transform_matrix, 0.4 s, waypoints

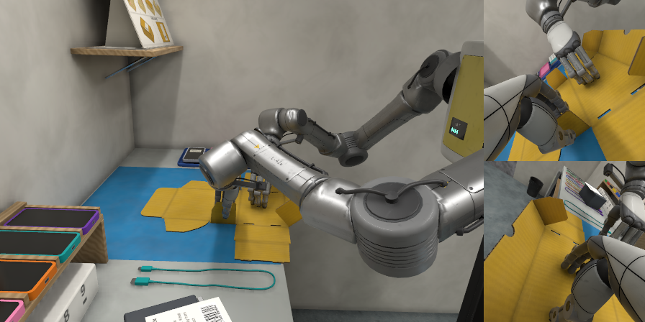R 551 -194 868, 1 0 -100, 30 95 1, 67, tips 12 9 134, 24 92 135, 7 92 135, -11 93 131. L 660 -60 895, 8 -21 -97, 7 98 -21, 17, tips 16 -34 134, 25 -67 135, 6 -68 135, -11 -69 131. Base. Camera 633 731 1316, -1 -94 -34, -100 0 3
right matrix: -0.953 0.303 0.013 0.551 0.303 0.953 0.002 -0.194 -0.012 0.006 -1.000 0.868; gripper: 0.067; thumb: 0.012 0.009 0.134; index: 0.024 0.092 0.135; middle: 0.007 0.092 0.135; ring: -0.011 0.093 0.131
left matrix: -0.994 0.071 0.078 0.660 0.053 0.975 -0.215 -0.060 -0.091 -0.210 -0.974 0.895; gripper: 0.017; thumb: 0.016 -0.034 0.134; index: 0.025 -0.067 0.135; middle: 0.006 -0.068 0.135; ring: -0.011 -0.069 0.131
base: 0.000 0.000 0.000

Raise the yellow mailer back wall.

right matrix: -0.952 0.306 0.003 0.551 0.306 0.952 0.003 -0.194 -0.002 0.004 -1.000 0.854; gripper: 0.068; thumb: 0.012 0.011 0.134; index: 0.023 0.093 0.135; middle: 0.007 0.097 0.136; ring: -0.011 0.092 0.131
left matrix: -0.995 0.070 0.076 0.662 0.052 0.975 -0.214 -0.060 -0.089 -0.209 -0.974 0.895; gripper: 0.013; thumb: 0.017 -0.038 0.134; index: 0.025 -0.064 0.135; middle: 0.007 -0.064 0.135; ring: -0.011 -0.064 0.131
base: 0.000 0.000 -0.001
